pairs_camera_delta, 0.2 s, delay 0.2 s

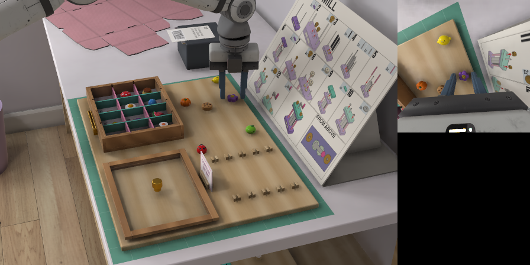R 80 -94 1510, 0 83 56, 100 -1 1, 36. Base. Camera 795, -1 -83 -56

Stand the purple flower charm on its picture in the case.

position x=+0 y=+4 z=+3 | base forward=+0 left=+0 turn_left=+0.0
